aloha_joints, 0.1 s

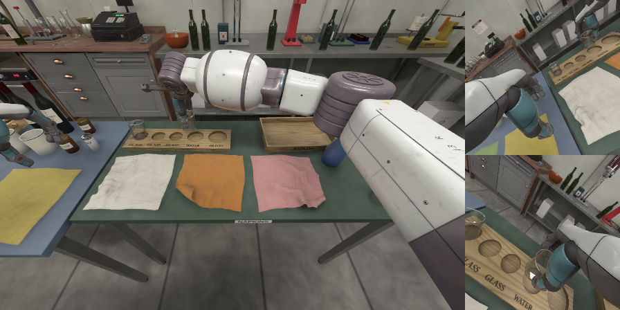R joints 117 9 -88 81 52 -76 70, 840 195 935, 0 0 -100, 99 11 0, 54, tips 23 18 153, 34 92 154, 9 92 154. L joints 114 101 -76 123 80 -61 26, 564 530 1020, 0 0 -100, -100 0 0, 72, tips 22 -12 153, 34 -104 155, 9 -104 155. Torso joints 384. Base. Head 0 46. Camera 233 0 1335, 70 0 -72, 0 -100 0
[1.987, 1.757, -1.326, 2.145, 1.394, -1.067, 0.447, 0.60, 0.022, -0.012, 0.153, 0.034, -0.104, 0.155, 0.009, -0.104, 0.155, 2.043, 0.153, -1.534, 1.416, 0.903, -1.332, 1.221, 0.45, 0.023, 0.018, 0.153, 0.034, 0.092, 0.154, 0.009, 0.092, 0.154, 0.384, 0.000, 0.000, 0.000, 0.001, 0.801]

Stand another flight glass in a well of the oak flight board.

[1.987, 1.758, -1.327, 2.146, 1.395, -1.065, 0.447, 0.60, 0.022, -0.011, 0.153, 0.033, -0.104, 0.155, 0.009, -0.104, 0.155, 2.044, 0.041, -1.534, 1.310, 0.904, -1.321, 1.204, 0.33, 0.025, 0.041, 0.150, 0.032, 0.081, 0.153, 0.009, 0.081, 0.151, 0.383, 0.000, 0.000, 0.000, 0.000, 0.801]
